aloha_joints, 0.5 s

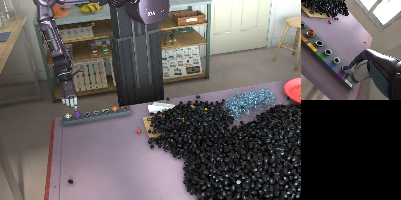R joints 34 103 -107 107 -61 -23 158, 216 -485 59, 1 0 -100, 98 -21 1, 7, tips 13 25 104, 13 51 104, 6 37 62, -8 34 56, -18 33 50. Torso joints 664. Base. Camera 1402 -781 733, -76 42 -49, 52 85 -7
[0.589, 1.801, -1.861, 1.873, -1.068, -0.397, 2.754, 0.09, 0.013, 0.025, 0.104, 0.013, 0.051, 0.104, 0.006, 0.037, 0.062, -0.008, 0.034, 0.056, -0.018, 0.033, 0.050, 0.664, 0.000, 0.000, 0.000]

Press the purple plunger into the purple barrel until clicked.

[0.577, 1.836, -1.824, 1.908, -1.015, -0.361, 2.700, 0.13, 0.013, 0.024, 0.104, 0.012, 0.058, 0.106, 0.005, 0.037, 0.062, -0.008, 0.034, 0.056, -0.018, 0.033, 0.049, 0.664, 0.000, 0.000, 0.000]
